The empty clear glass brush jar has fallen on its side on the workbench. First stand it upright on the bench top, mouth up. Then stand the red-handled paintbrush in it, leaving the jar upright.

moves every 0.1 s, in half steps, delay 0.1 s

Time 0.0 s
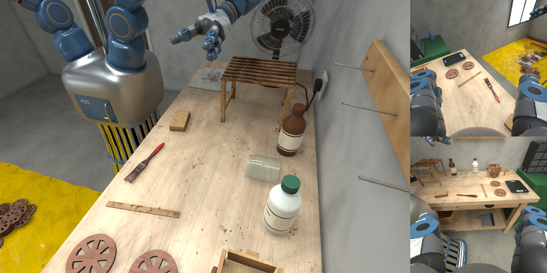C543 R327554388587537466461506408115t500428616i515570617m485570617e297484463 L489547393430533436434504575114t500572616i515429617m485429617e471479448

hold
L502502499500498500500
L503504498500496500500
L506510494503490501500
L511516491505484501500
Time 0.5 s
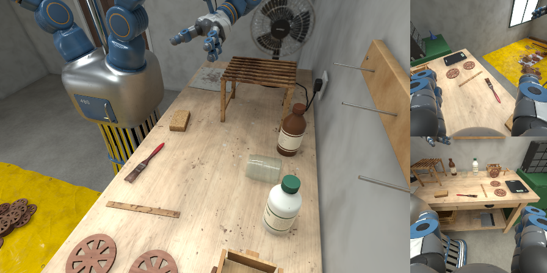C543 R327554388587537466461506408115t500428616i515570617m485570617e297484463 L489547392432533435432504573114t500572616i515429617m485429617e471479448

L515522487508478502500
L521530484508472502500
L521532481508468502500
L523534480510466501500
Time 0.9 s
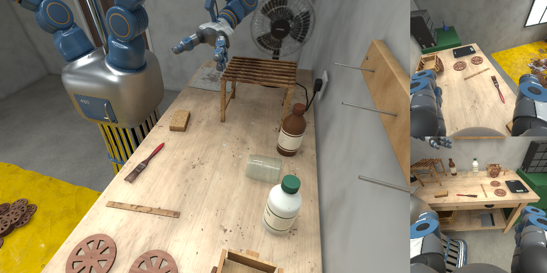C543 R327554388587537466461506408115t500428616i515570617m485570617e297484463 L493553389444536425419499559114t500572616i515429617m485429617e472479448

L523534480511464503500
L523534480509464504500
L523534480510466501500
L523536480510466501500
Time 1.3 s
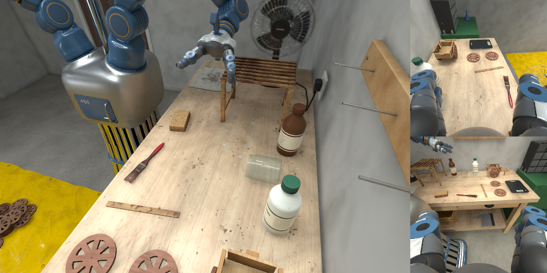C543 R327554388587537466461506408115t500428616i515570617m485570617e297484463 L498561384465541416407493535114t500572616i515429617m485429617e471479448

L521534481510466501500
L521534481511464503500
L522534478511464503500
L522534478510466501500
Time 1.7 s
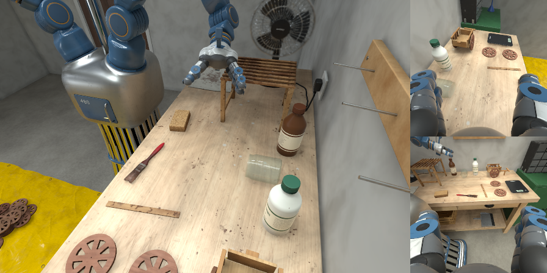C543 R327554388587537466461506408115t500428616i515570617m485570617e297484463 L503569380487547413401489509114t500572616i515429617m485429617e471479447

L523534480508466502500
L523534480508466502500
L523534480511466503500
L522534478511466503500
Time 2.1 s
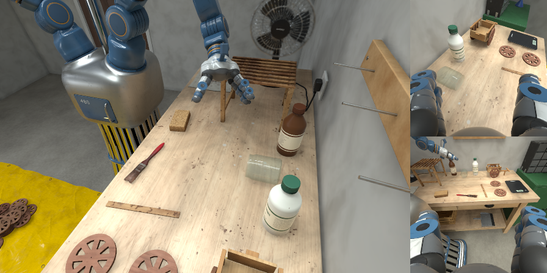C543 R327554388587537466461506408115t500428616i515570617m485570617e297484463 L508577375509553416402487482114t500572616i515429617m485429617e472481444

L522534478510464501500
L525534479510464501500
L525534479510466501500
L524534477510466501500
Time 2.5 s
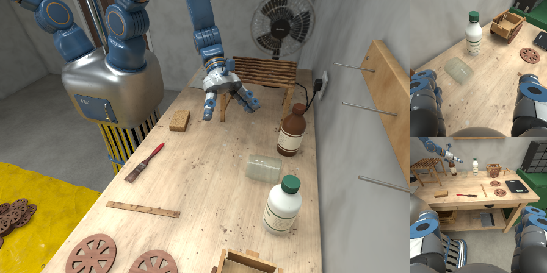C543 R327554388587537466461506408115t500428616i515570617m485570617e297484463 L513585370529560425411488456114t500572616i515429617m485429617e474483439

L518534483509470504500e497518455
L514526488506476503500e477510444
L513522490505480501500e457510430
L512516489504482500500e443510420
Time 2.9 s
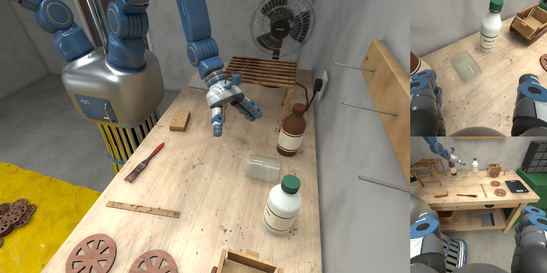C543 R327554388587537466461506408115t500428616i515570617m485570617e297484463 L517592366541565437423489438114t500572616i515429617m485429617e473487429

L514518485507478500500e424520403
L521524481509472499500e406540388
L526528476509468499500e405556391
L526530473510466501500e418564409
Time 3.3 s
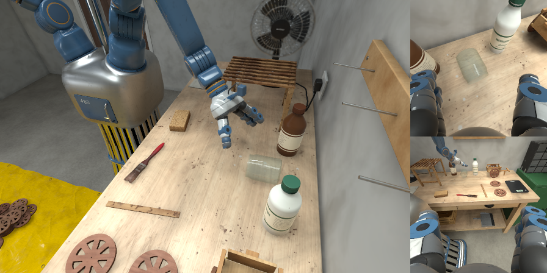C543 R327554388587537466461506408115t500428616i515570617m485570617e297484463 L521597363551569449436492424114t500572616i515429617m485429617e458492409

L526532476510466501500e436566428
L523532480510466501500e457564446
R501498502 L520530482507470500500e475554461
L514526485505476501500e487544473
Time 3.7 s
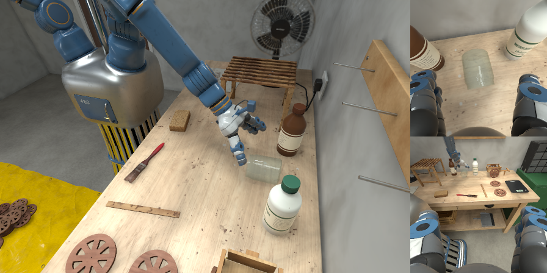C543 R327554388587537466461506408115t500428616i515570617m485570617e297484463 L526604357561573469457497410114t500572616i515429617m485429617e444506393

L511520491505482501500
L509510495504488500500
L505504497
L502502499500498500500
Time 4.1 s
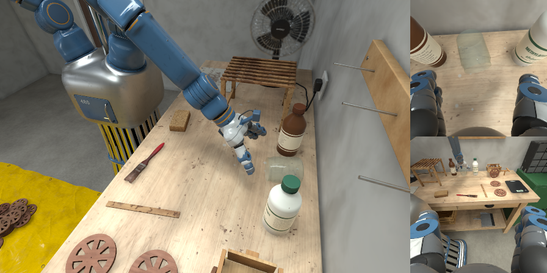C543 R327554388587537466461506408115t500428616i515570617m485570617e297484463 L528608355564574479468500405114t500572616i515429617m485429617e442513389

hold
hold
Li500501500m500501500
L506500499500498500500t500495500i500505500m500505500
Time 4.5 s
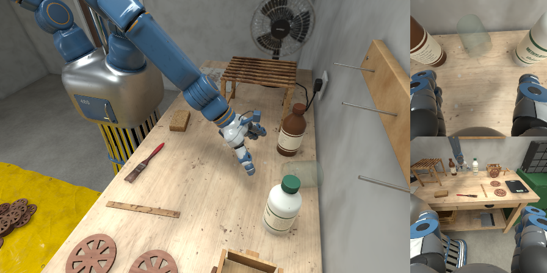C543 R327554388587537466461506408115t500428616i515570617m485570617e297484463 L528608355564574479469500405114t500572616i515429617m485429617e443514388

L517500497500492500500
L532500491500486500500i500505500m500505500
L547500485500480500500t500496500i500503500m500503500
L561502481501474502500t500495502i500504501m500504501e561526506
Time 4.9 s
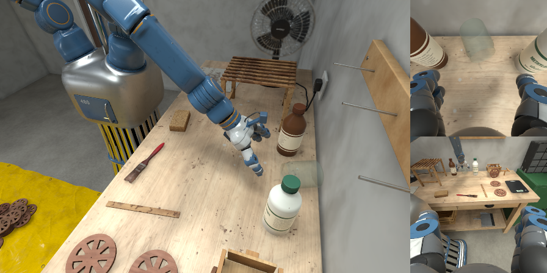C543 R327554388587537466461506408115t500428616i515570617m485570617e297484463 L533608353565574484476500403109t500567616i515435618m485435618e445515388

L568502477501472502500t500498500i500501500m500501500e576534512
L565498481499472498500t500495501i500504501m500504501e570538513
L551500485499476498500t500489502i500508502m500508502e557542511
L535498489500484500500t500501499i500499499m500499499
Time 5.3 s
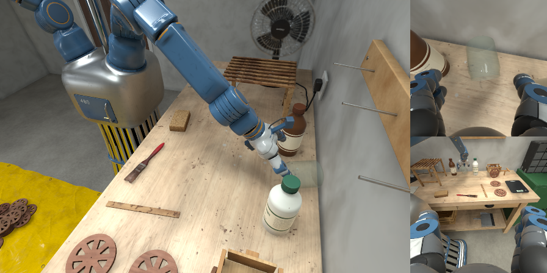C543 R327554388587537466461506408115t500428616i515570617m485570617e297484463 L547608349567574499498500400102t500563617i515438618m485438618e460523390

L522498494500492500500
hold
L502500499
L500498500498500501500
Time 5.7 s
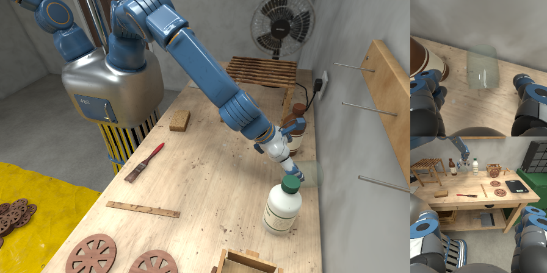C543 R327554388587537466461506408115t500428616i515570617m485570617e297484463 L551608348567574503504501400103t500563616i515437618m485437618e466528391

L500500500
L500500500500500500500
Li500501500m500501500
L504508500
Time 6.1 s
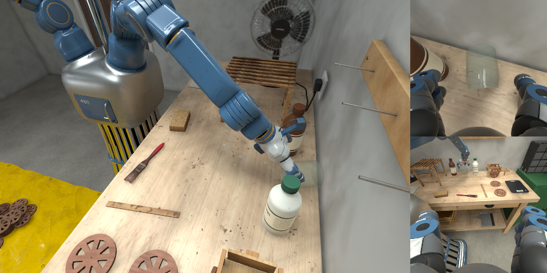C543 R327554388587537466461506408115t500428616i515570617m485570617e297484463 L551608348567575503504500400105t500564616i515436617m485436617e466529391

L511520498e516520504
L520536498500498500500e532540507
L526548497t500497500i500503500m500503500e536554511
L528552496t500495500i500505500m500505500e533562513
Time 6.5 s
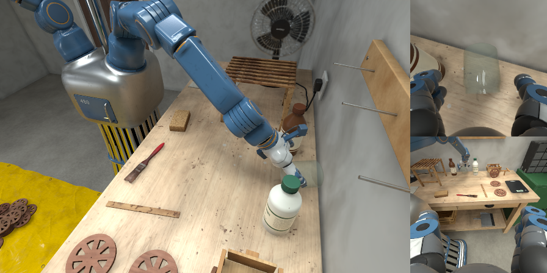C543 R327554388587537466461506408115t500428616i515570617m485570617e297484463 L554614347567575503505500400104t500564616i515437617m485437617e469533392

L526548497i500505500m500505500e533566513
Re502502503 L521540500t500498501i500502501m500502501e527558515
Re500498500 L517530502t500494501i500505501m500505501e519546512
L512516500499500498500t500498500i500502500m500502500e512528509
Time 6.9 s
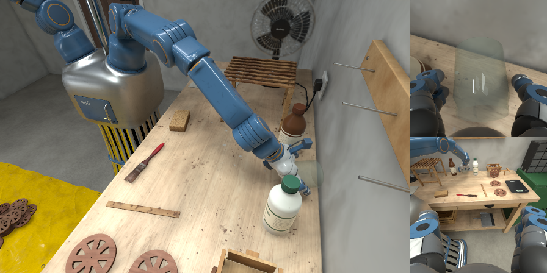C543 R327554388587537466461506408115t500428616i515570617m485570617e298485463 L560624347567575504505500400096t500560616i515441618m485441618e476547395

L505512501t500494500i500505500m500505500
Lt500491500i500507500m500507500
L500502500t500502500i500498500m500498500
Lt500500499i500501500m500501500
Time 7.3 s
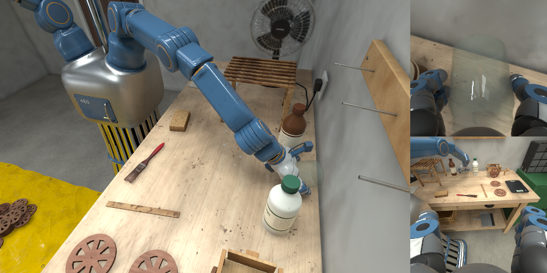C543 R327554388587537466461506408115t500428616i515570617m485570617e297484463 L561626347567574504505500400084t500553617i515447618m485447618e478552397

L500500500i500506499m500506499
Lt500502499i500511499m500511499
Li500511500m500511500
Li500512500m500512500
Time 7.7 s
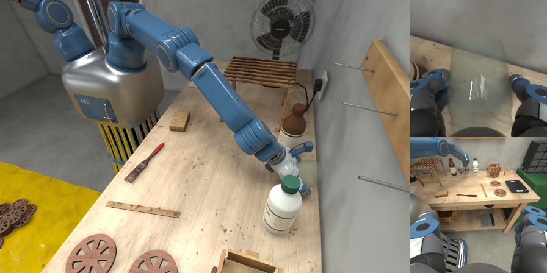C543 R327554388587537466461506408115t500428616i515570617m485570617e297484463 L561626347567574503505500400081t500555616i515452617m485452617e478552397

Lt500499500
Lt500495501i500501500m500501500
Lt500490501i500502500m500501500
Lt500485500i500505499m500504499
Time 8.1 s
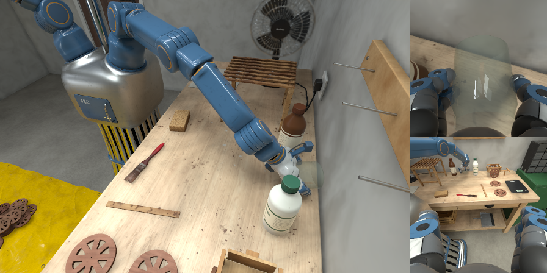C543 R327554388587537466461506408115t500428616i515570617m485570617e297484463 L561626347567574503505500400074t500555616i515457618m485459617e478552397

Li500508499m500506499
Lt500488499i500511498m500509498
Li500513498m500510498
hold
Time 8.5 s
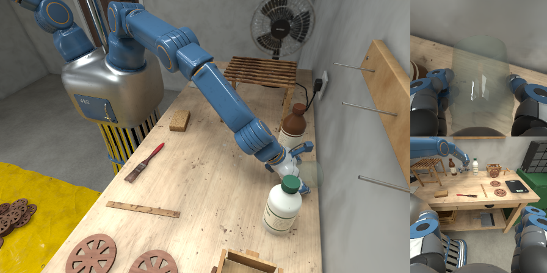C543 R327554388587537466461506408115t500428616i515570617m485570617e297484463 L561626347567574503505500400071t500551616i515456618m485458617e478552397

hold
hold
L495492503500500504500
L487482505501500509500
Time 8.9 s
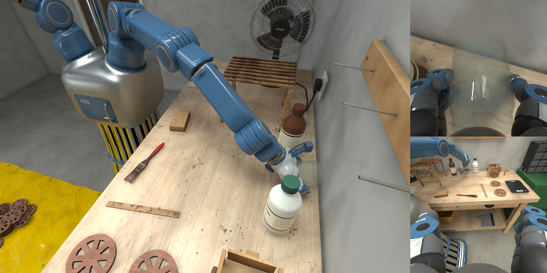C543 R327554388587537466461506408115t500428616i515570617m485570617e297484463 L561626347567574503505500400071t500551616i515457617m485459617e478552397

L478470510501502513500
L469462513504504519500
L459462517505504525500
L454468520505506532500
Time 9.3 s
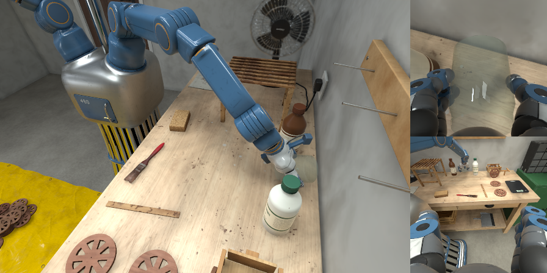C543 R327554388587537466461506408115t500428616i515570617m485570617e297484463 L554619349555583504502503400071t500551616i515457617m485459617e479536399

L451478523506508534500
L451488523506508534500e528464537
L448494523507506535500e533480541
L450494522507506535500e534490538
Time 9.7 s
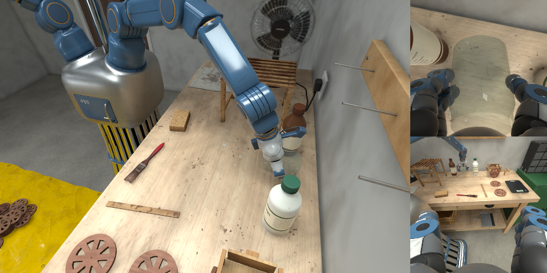C543 R327554388587537466461506408115t500428616i515570617m485570617e297484463 L544616354536593504496506400071t500551616i515457618m485459617e483528404

L450494522505508536500e529494534
L449496524505508536500e529500534
L449498524507506535500e529510530
L451496523507506535500e526514525
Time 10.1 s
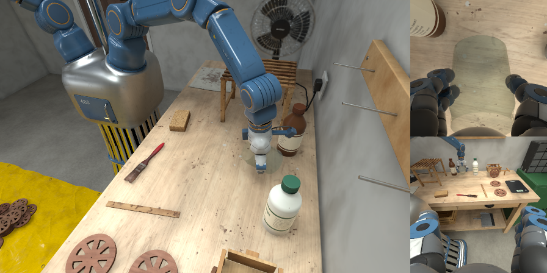C543 R327554388587537466461506408115t500428616i515570617m485570617e297484463 L533615358510599507488508401071t500551616i515457618m485459617e490526412

L451498523507508535500e523518524
L451496523507508535500e524524521
L449496524506508538500e523528524
L451496523505506536500e522530518
